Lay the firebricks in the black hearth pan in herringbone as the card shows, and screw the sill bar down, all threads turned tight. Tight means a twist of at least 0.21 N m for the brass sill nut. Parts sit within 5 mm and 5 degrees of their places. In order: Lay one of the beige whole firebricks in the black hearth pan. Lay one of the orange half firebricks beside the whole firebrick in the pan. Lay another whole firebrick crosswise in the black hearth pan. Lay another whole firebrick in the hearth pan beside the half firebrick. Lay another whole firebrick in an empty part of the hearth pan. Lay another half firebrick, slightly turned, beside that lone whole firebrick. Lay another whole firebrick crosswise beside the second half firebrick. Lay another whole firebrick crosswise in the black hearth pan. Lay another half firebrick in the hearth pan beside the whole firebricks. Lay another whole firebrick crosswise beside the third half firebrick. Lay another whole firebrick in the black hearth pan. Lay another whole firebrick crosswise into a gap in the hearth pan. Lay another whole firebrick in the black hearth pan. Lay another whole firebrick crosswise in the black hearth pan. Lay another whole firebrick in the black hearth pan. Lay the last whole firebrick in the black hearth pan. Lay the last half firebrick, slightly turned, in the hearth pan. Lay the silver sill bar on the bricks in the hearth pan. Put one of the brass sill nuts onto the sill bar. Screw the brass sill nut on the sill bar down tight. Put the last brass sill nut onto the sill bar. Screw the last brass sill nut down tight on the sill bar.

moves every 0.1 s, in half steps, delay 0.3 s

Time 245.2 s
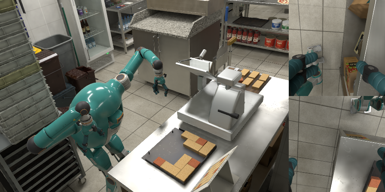C534 R404732494500600501547500588126t500425646i512574647m488574647e341709475 L500763650503600495575495435062t500540645i512461647m488461646e460710720

L490504562504500502500e449508509
L494502530
hold
hold
hold
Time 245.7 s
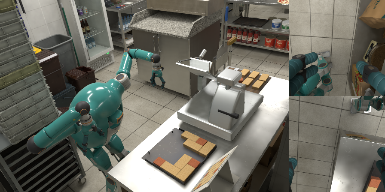C534 R404732494500600501547500588126t500425646i512574647m488574647e341709475 L496764675500600499576500435062t500540645i512461647m488461646e441713725

hold
B500501500
B501503499
B501505499
L502500502 B501507498
B502509498
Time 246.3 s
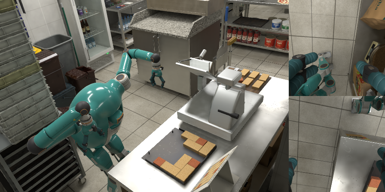C534 R404732494500600501547500588126t500425646i512574647m488574647e342709476 L496764675500600500576500435062t500540645i512461647m488461646e442713726

B502511497
B503514497
B503516497
B503517496
B504518495
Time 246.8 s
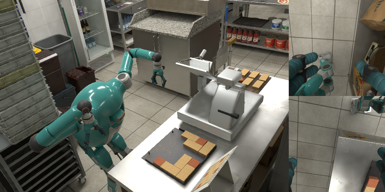C534 R406732498500600501548500588126t500425646i512574647m488574647e344709480 L500764678500600500575500434062t500540645i512461647m488461646e446713730

B504520495
B505522495
B505524495
B505526494
B505528493
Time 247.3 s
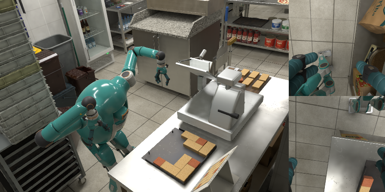C534 R411732505500600501550500587126t500425646i512574647m488574647e349709489 L508763684500600500574500433062t500540645i512461647m488461646e455713737

B506529493
B506530493
B507531493
B507532493
B507534492
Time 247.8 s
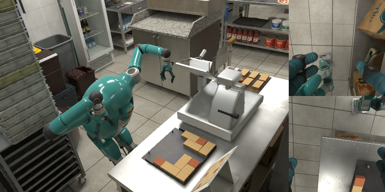C534 R419732517500600500552500586126t500425646i512574647m488574647e356709503 L519764693500600500573500431062t500540645i512461647m488461646e469713747

B507535491
B507536491
B507537492
B508537492
B508538491
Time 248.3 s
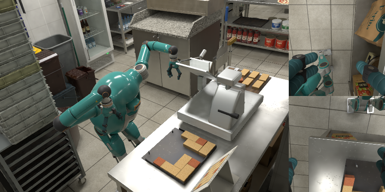C534 R428732530500600501554500584126t500425646i512574647m488574647e365709518 L534764703500600500571500429062t500540645i512461647m488461646e486713759

B508539491
B508539491
B508539491
B508539490
B508540490
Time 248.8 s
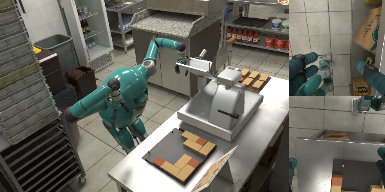C534 R440732545500600501557500582126t500425646i512574647m488574647e376709536 L551764715500600500568500427062t500540645i512461647m488461646e505713773

B508540491
B508540491
B509540491
B509539491
B508539491
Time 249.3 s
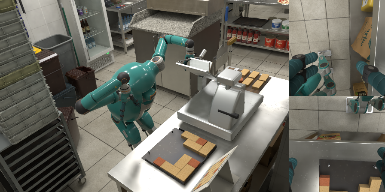C534 R452732561500600500560500580126t500425646i512574647m488574647e388709553 L570764726500600500565500424062t500540645i512461647m488461646e525713785

B507538491
B507538491
B508537491
B508536491
B508535491
